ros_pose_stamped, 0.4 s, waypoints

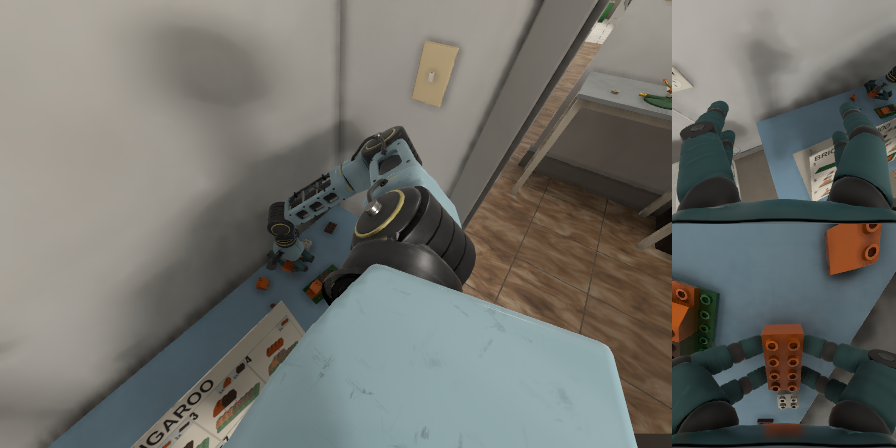R 372 -397 22, 0 -1 -100, 100 -2 0, 26, tips 19 -22 108, 19 20 108, -19 21 109, -19 -21 109. L 423 237 437, 63 -52 -58, -63 -78 1, 112, tips 19 66 131, 19 -66 131, -19 -66 131, -19 66 131. Base. Head -67 50. Camera 84 -72 712, 25 -59 -76, -92 -39 0
right_pose: {position: {x: 0.3717, y: -0.3967, z: 0.0219}, orientation: {x: 0.715, y: 0.699, z: -0.001, w: 0.003}}
right_gripper: {position: 0.0256}
right_thumb: {thumb_x: 0.0186, thumb_y: -0.0216, thumb_z: 0.1077}
right_index: {index_x: 0.0186, index_y: 0.0202, index_z: 0.1082}
right_middle: {middle_x: -0.0186, middle_y: 0.0205, middle_z: 0.1090}
right_ring: {ring_x: -0.0186, ring_y: -0.0211, ring_z: 0.1090}
left_pose: {position: {x: 0.4233, y: 0.2369, z: 0.4374}, orientation: {x: 0.839, y: -0.293, z: 0.431, w: 0.159}}
left_gripper: {position: 0.1117}
left_thumb: {thumb_x: 0.0186, thumb_y: 0.0661, thumb_z: 0.1310}
left_index: {index_x: 0.0186, index_y: -0.0662, index_z: 0.1310}
left_middle: {middle_x: -0.0186, middle_y: -0.0662, middle_z: 0.1310}
left_ring: {ring_x: -0.0186, ring_y: 0.0662, ring_z: 0.1310}
base: {forward: 0.0000, left: 0.0000, turn_left: 0.000}
head: {pan: -1.165, tilt: 0.869}

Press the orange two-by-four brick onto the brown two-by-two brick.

right_pose: {position: {x: 0.2861, y: -0.3891, z: 0.0490}, orientation: {x: 0.804, y: 0.595, z: 0.001, w: 0.002}}
right_gripper: {position: 0.0106}
right_thumb: {thumb_x: 0.0186, thumb_y: -0.0145, thumb_z: 0.1037}
right_index: {index_x: 0.0186, index_y: 0.0082, index_z: 0.1012}
right_middle: {middle_x: -0.0186, middle_y: 0.0065, middle_z: 0.1000}
right_ring: {ring_x: -0.0186, ring_y: -0.0071, ring_z: 0.1000}
left_pose: {position: {x: 0.4228, y: 0.2371, z: 0.4375}, orientation: {x: 0.839, y: -0.293, z: 0.431, w: 0.158}}
head: {pan: -1.162, tilt: 0.869}
